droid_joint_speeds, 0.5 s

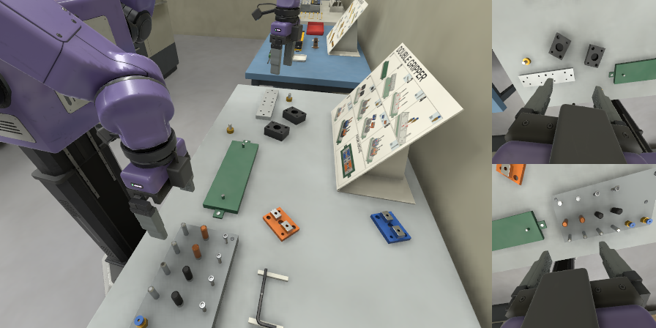R joints 159 14 13 124 -15 -48 42, 414 -206 140, 0 0 -100, 0 -100 0, 94. L joints 154 9 -6 96 12 -68 -5, 516 333 210, 0 0 -100, -30 -96 0, 78. Torso joints 773. Base. Camera 606 -409 471, -20 71 -68, 96 27 0

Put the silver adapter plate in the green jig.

[0.00, 0.00, 0.00, 0.00, 0.00, 0.00, 0.00, 0.00, -0.11, 0.48, -0.05, 0.15, -0.66, 0.36, -1.12, 0.17, 0.000, 0.000, 0.000, 0.000]
